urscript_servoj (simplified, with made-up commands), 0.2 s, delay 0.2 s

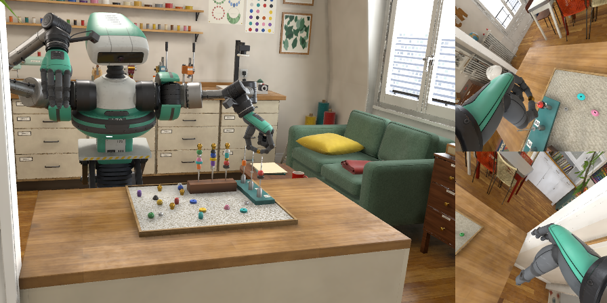R joints 115 43 -68 91 -105 98 -136, 574 -176 358, 0 0 -100, 100 0 0, 96, tips 15 -12 123, 21 106 124, 4 106 125, -13 107 122, -28 104 102. L joints 118 73 -99 105 61 -91 80, 546 420 179, 0 0 -100, -62 -78 0, 2, tips 17 -34 106, 18 -58 108, 6 -45 64, -10 -42 57, -22 -41 52. Torso joints 221. Base. Camera 1923 -144 563, -92 30 -25, 30 95 5
right: servoj([2.0102, 0.7442, -1.1799, 1.5905, -1.8413, 1.7041, -2.3655])
right: rq_move(0)
right: set_thumb([0.015, -0.012, 0.123])
right: set_index([0.021, 0.106, 0.124])
right: set_middle([0.004, 0.106, 0.125])
right: set_ring([-0.013, 0.107, 0.122])
right: set_little([-0.028, 0.104, 0.102])
left: servoj([2.0560, 1.2757, -1.7244, 1.8248, 1.0578, -1.5948, 1.4003])
left: rq_move(250)
left: set_thumb([0.017, -0.034, 0.106])
left: set_index([0.018, -0.058, 0.108])
left: set_middle([0.006, -0.045, 0.064])
left: set_ring([-0.010, -0.042, 0.057])
left: set_little([-0.022, -0.041, 0.052])
set_torso([0.221])
set_base([0.000, 0.000, 0.0000])

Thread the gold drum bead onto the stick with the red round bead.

left: servoj([2.0478, 1.3200, -1.7213, 1.8344, 1.0470, -1.5787, 1.3710])
left: rq_move(255)
left: set_thumb([0.018, -0.037, 0.104])
left: set_index([0.019, -0.054, 0.106])
left: set_middle([0.006, -0.044, 0.064])
left: set_ring([-0.011, -0.042, 0.057])
left: set_little([-0.021, -0.041, 0.052])
